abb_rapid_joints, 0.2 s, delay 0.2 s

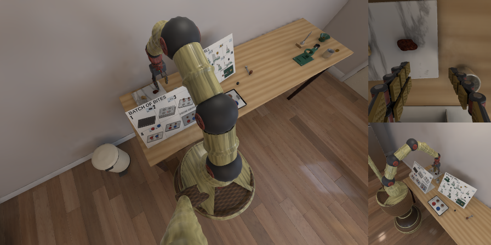R joints -1 32 27 75 -1 45 -4, 694 15 124, 0 -1 -100, 11 -99 1, 62. Torso joints 266. Base. Camera 34 165 934, 36 -18 -91, -44 -90 0
MoveAbsJ [-1.5,32.4,26.8,75.1,-0.9,45.4,-4.4], vmax, fine, tool0;
g_MoveTo 61.9;
Set_torso [266.3];
Set_base [0.0,0.0,0.0];

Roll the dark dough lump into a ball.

MoveAbsJ [-5.5,39.0,25.6,69.2,-0.1,45.4,-1.7], vmax, fine, tool0;
Set_base [0.0,-0.1,0.0];
